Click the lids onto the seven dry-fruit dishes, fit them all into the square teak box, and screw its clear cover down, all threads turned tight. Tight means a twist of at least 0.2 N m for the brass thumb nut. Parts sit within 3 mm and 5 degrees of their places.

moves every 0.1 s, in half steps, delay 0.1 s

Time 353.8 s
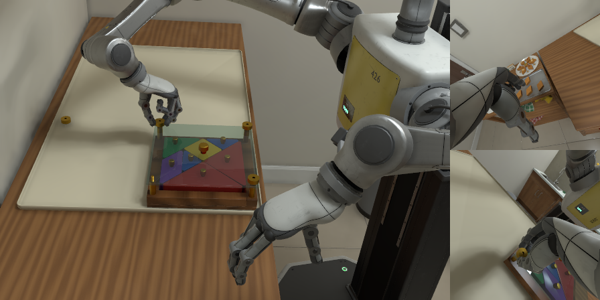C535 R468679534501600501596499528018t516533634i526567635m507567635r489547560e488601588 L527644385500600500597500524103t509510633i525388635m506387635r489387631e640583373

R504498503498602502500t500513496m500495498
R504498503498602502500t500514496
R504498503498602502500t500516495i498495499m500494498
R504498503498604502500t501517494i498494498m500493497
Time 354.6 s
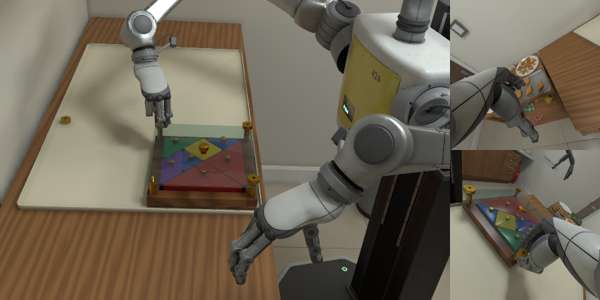C535 R468679535501600501530500404018t516533634i526567635m507567635r489547560e504599622 L527644385500600500597500524103t509510633i525388635m506387635r489387631e640583373

R504496501497532504500t500503500i500499500m500499500
Rt500499500i500501500m500501500
hold
Ri499501500m500501500
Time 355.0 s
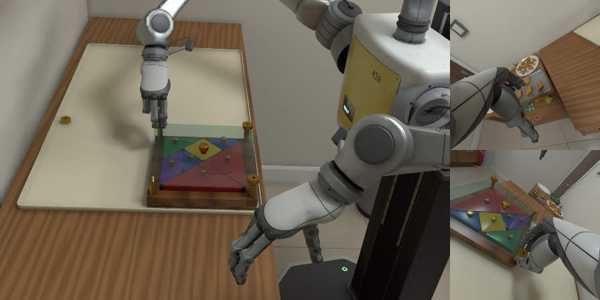C535 R468679535500600499502499400020t515532634i526568635m507568635r489547560e508595625 L527644385500600500597500524103t509510633i525388635m506387635r489387631e639583373

Rt500500499i499502500
Rt500497500i500504500m500504500
Rt499494500i500508500m500508500r500498504
R502498500i500506500r500499506
Rm500504500r500499506
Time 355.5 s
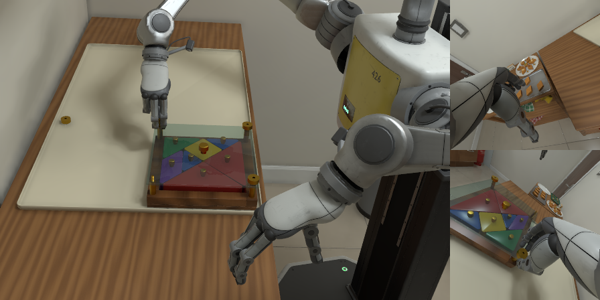C535 R468679535500600499502499400028t515528634i526573635m507572635r489546561e509595625 L527644385500600500597500524103t509510633i525388635m506387635r489387631e639583373

R502494500t500499500r500499506
R502478500r500499505
R497464504r500499504
R487458508500504500500
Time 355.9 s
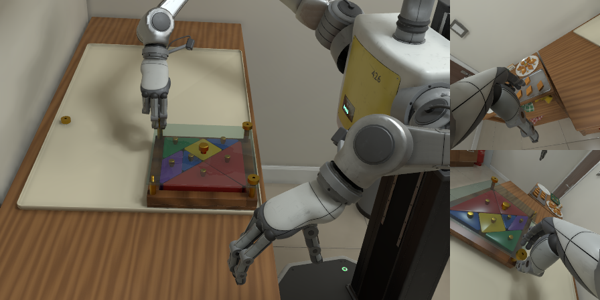C535 R468677535500600499502499400035t514525634i526576635m507577635r489544569e509594626 L527644385500600500597500524103t509510633i525388635m506387635r489387631e639583373

R467462515500510500500t500499500i500501500m500501500
R442470523500518500500
R422478532500524500500
R413486536500526500500
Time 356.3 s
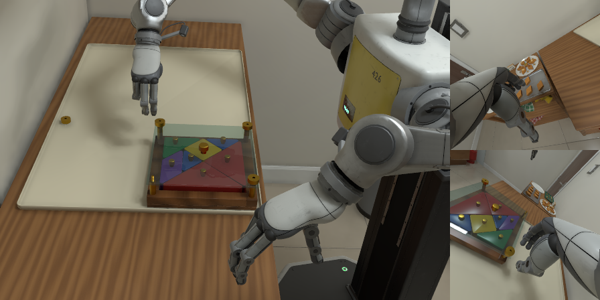C535 R460669538500600499494499400036t514525634i526577635m507577635r489544571e510592626 L527644385500600500597500524103t509510633i525388635m506387635r489387631e639583373

R409492536500528500500
R407496537500528500500
R404498539500528502500
R407502537502528502500
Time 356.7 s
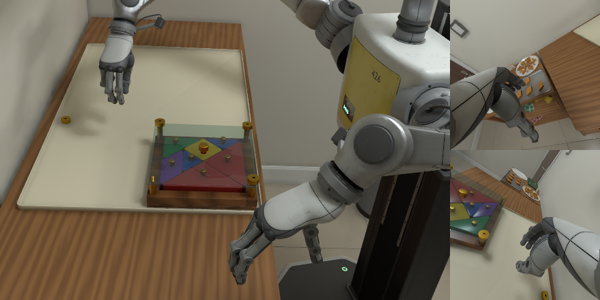C535 R440667545501600499474499403037t514524634i526577635m507577635r489544571e507594623 L527644385500600500597500524103t509510633i525388635m506387635r489387631e639583373

R411508536502528502500
R416514533502526502500
R422524532502524502500
R431534527500522502500
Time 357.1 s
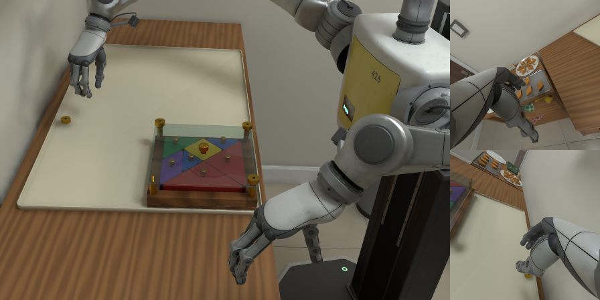C535 R420669553501600499455500411037t514524634i526577635m507577635r489544571e502598617 L527644385500600500597500524103t509510633i525388635m506387635r489387631e639583373

R441544525500518502500
R454550521501514504500
R467554515501510504500
R480556509502508502500
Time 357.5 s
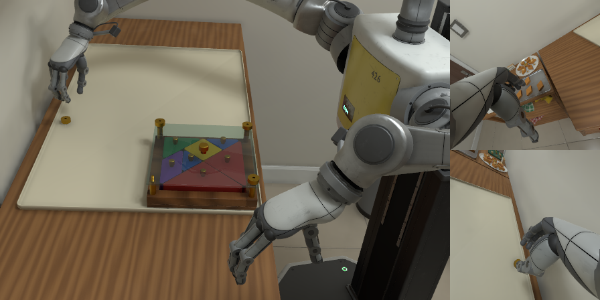C535 R406678558500600499444499417037t514524634i526577635m507577635r489544571e496607611 L527644385500600500597500524103t509510633i525388635m506387635r489387631e640583373

R489554504
R496542501
R500530502
R502514500
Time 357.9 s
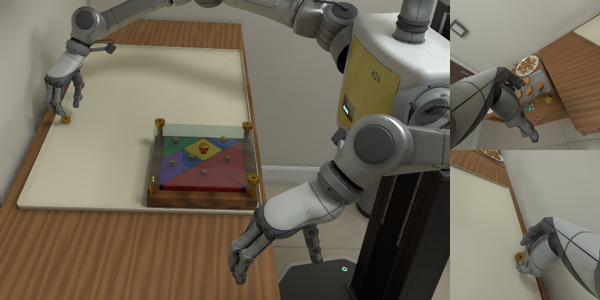C535 R403689560500600499441500420037t514524634i526577635m507577635r489544571e494614609 L527644385500600500597500524103t509510633i525388635m506387635r489387631e640583373

R504502501
hold
hold
R500500510505500497500
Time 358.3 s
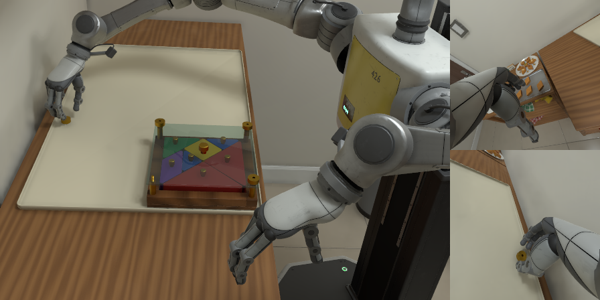C535 R403691560499600500441499420037t514524634i526577635m507577635r489544571e494616609 L527644385500600500597500524103t509510633i525388635m506387635r489387631e640583373

R496500522509500493500
R495498528511500492500
R496500526511500492500
R499506516509500493500
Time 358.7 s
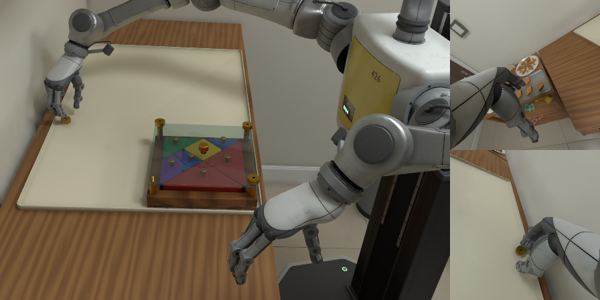C535 R402691564504600505441506420037t514524634i526577635m507577635r489544571e492615606 L527644385500600500597500524103t509510633i525388635m506387635r489387631e640583373

R501510508
R508508503
R514502502
R518500503i500501501
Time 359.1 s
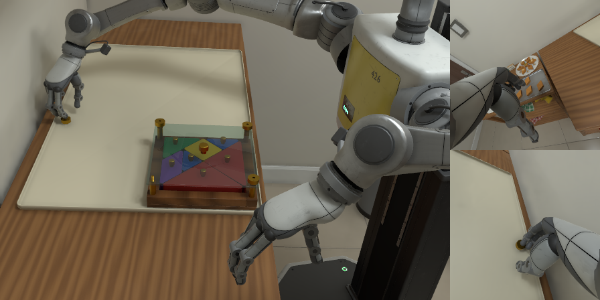C535 R402693566507599509441511420036t514524634i525577635m507577635r489544571e491616604 L527644385500600500597500524103t509510633i525388635m506387635r489387631e640583373

R516500501
R508492499
R503486494498500502500
R499486484491500507500
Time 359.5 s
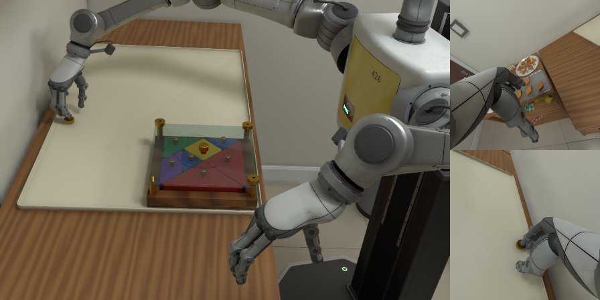C535 R405693566507599509441511420037t514524634i525578636m507577635r489544571e493614607 L527644385500600500597500524103t509510633i525388635m506387635r489387631e640583373

R496492475489500508500
R496498477489500508500
R497498481491500507500
R500498490
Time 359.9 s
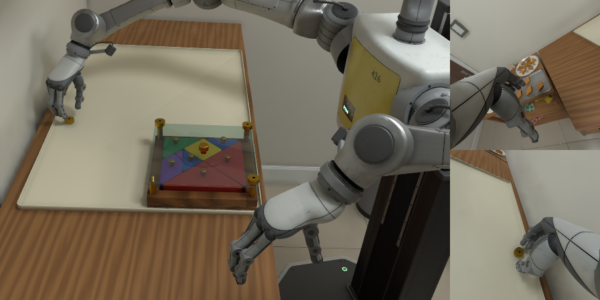C535 R403691561501600502441502420037t514524634i525578636m507577635r489544571e493615609 L527644385500600500597500524103t509510633i525388635m506387635r489387631e640583373

R500498498498500502500
R502498500
hold
R502500500
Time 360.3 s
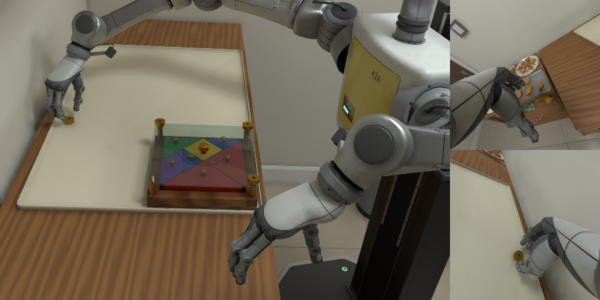C535 R403691560500600499441499420037t514524634i525578636m507577635r489544571e494616609 L527644385500600500597500524103t509510633i525388635m506387635r489387631e640583373

R500510498
R500520498t500501501i500497500m500498500
R500524500t501504501i500493500m500495500
R500522500t501508500m500495500
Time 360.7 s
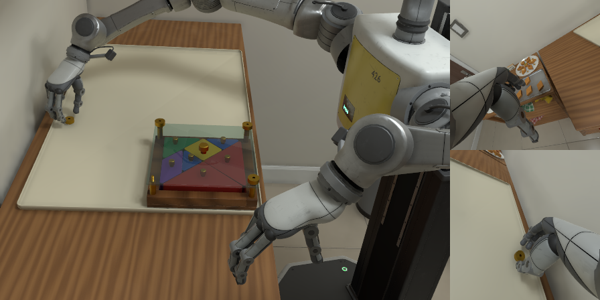C535 R403694559500600499441499419037t514524634i525578636m507577635r489544571e493618609 L527644385500600500597500524103t509510633i525388635m506387635r489387631e640583373

Rt501506500i500493500m500495500
Rt501506500i500495500m500495500
Rt500501500i500498500m500499500
Rt501510497i499494498m500496498r500500499
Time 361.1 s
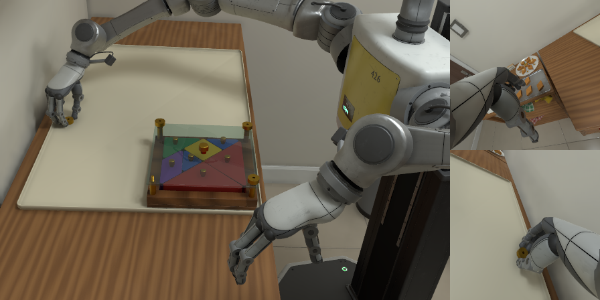C535 R402697559500600499441499420023t515531635i526569636m507571636r489544571e493620608 L527644385500600500597500524103t509510633i525388635m506387635r489387631e640583373

R502500500t502519494i499490497m499492497r500500497
Rt502521493i499489496m499491496
Rt502519494i498488496m499491497r500500497
R502496500t501519494m500492497r500500497
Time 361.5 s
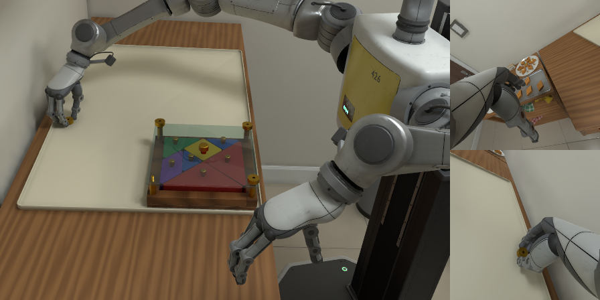C535 R402697559500600499441499420018t516534634i526568636m506568634r489544569e493620608 L527644385500600500597500524103t509510633i525388635m506387635r489387631e640583373

R502492500t501518494r500500497
R502488500t500512497i499492498m500496499r500500497
R504482501t500511497m500497499r500501497
R504480501t500511497r500501497
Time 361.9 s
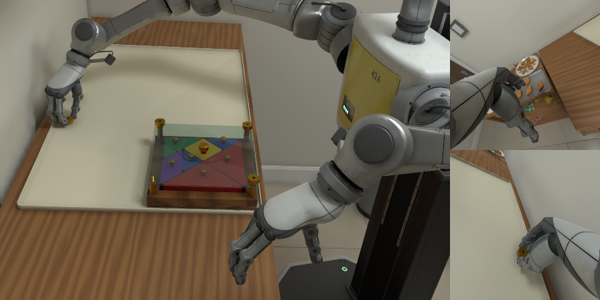C535 R402696559500600499441499420018t516534634i525568635m507568634r489544565e493619608 L527644385500600500597500524103t509510633i525388635m506387635r489387631e640583373

R502486500t500510497r500501497
R502494502t500510497i499493498m500497499
Rt500509498r500501498
Rt500509498i499494498
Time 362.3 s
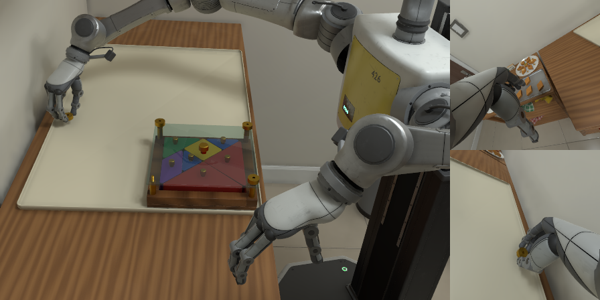C535 R402693559500600499441499420019t516533634i526568636m507568635r489545562e493618608 L527644385500600500597500524103t509510633i525388635m506387635r489387631e640583373

R502494500t500509498r500501499
R502480500t500509497
R504462499t500510497
R507446497500498500500t500510497e503466496
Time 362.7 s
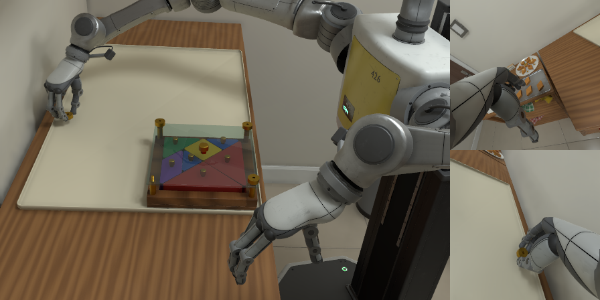C535 R402692559500600499441499420019t516532634i526568635m507568635r489546560e493617608 L527644385500600500597500524103t509510633i525388635m506387635r489387631e640583373

R509434493500494500500t500512497i499493498m500496499e503460494
R515430484500488500500t500513497i499492498
R520432477500482500500t500513496m500495498
R530440468500474500500t500513497
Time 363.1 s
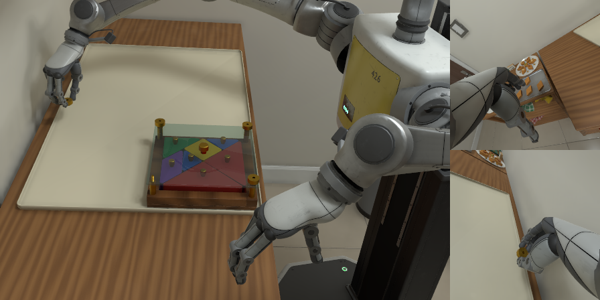C535 R404679557500600499444499417019t516533634i526568635m507568635r489546560e494608609 L527644385500600500597500524103t509510633i525388635m506387635r489387631e640583373

R537448459500466500500t500513496
R540462454500464500500t500513496i498491497
R540474452498464498500t500513496
R540484452498462498500t500513496
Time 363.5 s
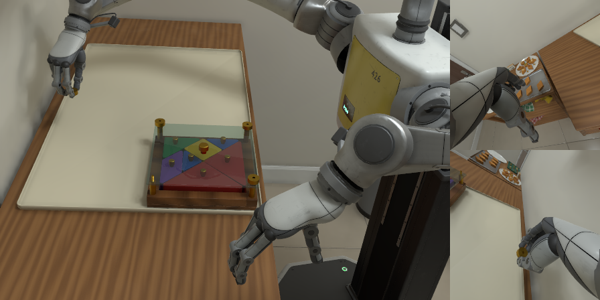C535 R411668549499600500465499406018t516533634i526568636m507568635r489546560e495603608 L527644385500600500597500524103t509510633i525388635m506387635r489387631e640583373

R540492454500462500500t500513497i499492498m500496499
R542498454500462500500t500513497
R542498454500462498500t499511497i499493498m500497499
R542498456500464498500t499509498i499493498
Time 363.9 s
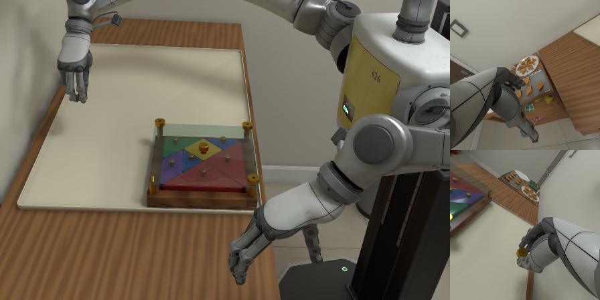C535 R420666538499600499493499400019t516533634i526568636m507568635r489546560e493603604 L527644385500600500597500524103t509510633i525388635m506387635r489387631e639583373

R540498454498464500500t499509497i499494498
R540498454498464500500t499508498m500497499
R542498454500464498500t499508498m500498499
R542498454500462498500t499509498
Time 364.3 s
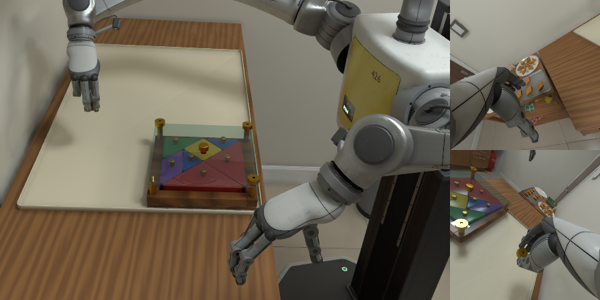C535 R428666528500600499521499402019t516532634i526568635m507568635r489546560e491604598 L527644385500600500597500524103t509510633i525388635m506387635r489387631e640583373

R540498454500462500500t499511497i499493498m500497499
R540498454500464500500t499512496m500496498
R540498456500464498500t499512496
R542498454500464498500t499512497e490498448
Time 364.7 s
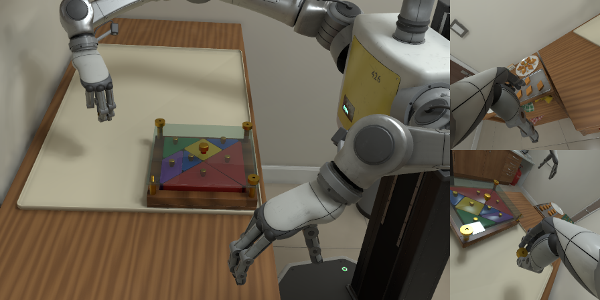C535 R437666518500600499548499412019t516533634i526568635m507568635r489546560e488604590 L527644385500600500597500524103t509510633i525388635m506387635r489387631e640583373

R542498454498464500500t500515496i498491497m500495498
R542498456500462500500t500517495i498490497m499494498
R540498456500462500500t500515496i498491498m500495499
R540498454500464500500t499511497i499493498m500497499
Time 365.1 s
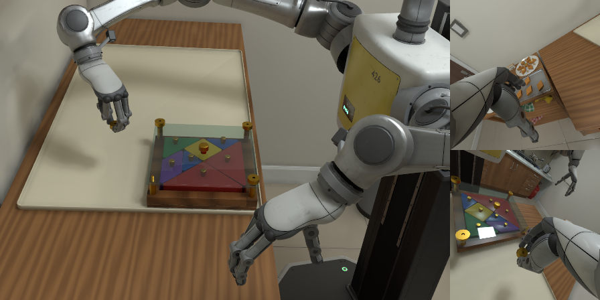C535 R445666507501600499570499429018t516533634i526568635m507568634r489546560e486604580 L527644385500600500597500524103t509510633i525388635m506387635r489387631e640583373

R540498456500464500500t499511497
R540498456500464498500t499509498
R542498456500464498500t499508498
R542500454500464500500t499509498i499494498m500497499
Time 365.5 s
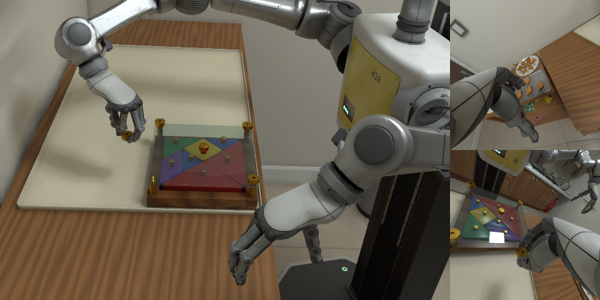C535 R454666497501600500587499451019t516533634i526568636m507568635r489546560e485604568 L527644385500600500597500524103t509510633i525388635m506387635r489387631e640583373

R542500454498464500500t499509498m500498500
R540502456498464500500t499509498
R539506458500464500500t499509498
R537510461500466500500t499508498
